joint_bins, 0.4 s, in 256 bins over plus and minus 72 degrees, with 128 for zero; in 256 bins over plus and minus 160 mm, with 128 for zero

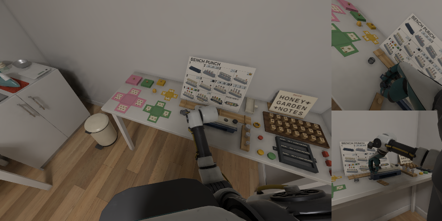R joints 9 3 99 -7 -70 16, 499 -275 875, 4 -1 -100, 96 -26 4, 17, tips 15 30 124, 23 62 126, 6 62 125, -10 41 58, -21 40 53. Torso joints 419. Base. Camera 70 -15 1517, 63 -11 -77, -17 -99 0

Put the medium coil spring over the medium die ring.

127 152 133 140 119 148 5 128 128 128 128 128 128 128 128 128 128 129 127 128 128 128 128 128 128 128
